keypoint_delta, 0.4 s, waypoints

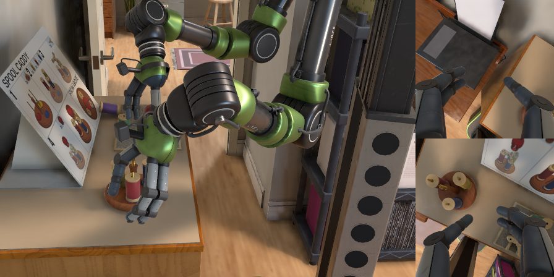R -138 503 1023, -23 96 -16, -61 -1 79, 42, tips 0 -30 145, 12 29 147, -12 29 147. L -113 471 647, -41 87 -29, -58 0 81, 67, tips 0 43 145, 12 -42 146, -12 -42 146. Base. Camera 1629, 2 47 88, 100 -5 0

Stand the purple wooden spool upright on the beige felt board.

R434506638508506519532508523t500500500i500501500m500500500 L500500499498500504503500497t500500500i500500500m500500500 B500500500
